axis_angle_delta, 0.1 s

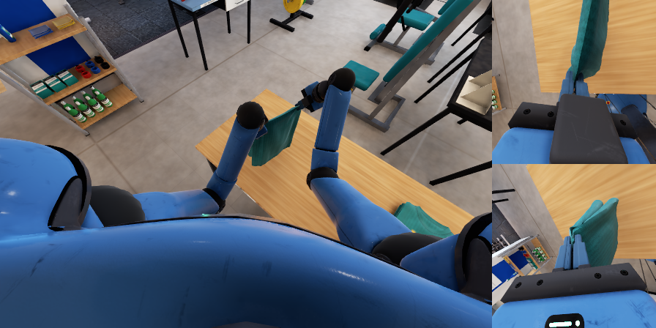R 670 -145 401, 37 33 -87, -65 -57 -50, 7. L 517 26 400, 49 -8 -87, -70 -62 -34, 7. Base. Camera 92 9 945, 43 6 -90, 15 -99 0

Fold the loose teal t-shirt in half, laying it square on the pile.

right position: 1.5 0.1 0.9; rotation: 0.25 -0.27 -0.93 4.8; gripper: 0.7
left position: 2.8 1.2 1.1; rotation: 0.51 -0.04 -0.86 4.1; gripper: 0.6
base: 0.0 0.0 0.0
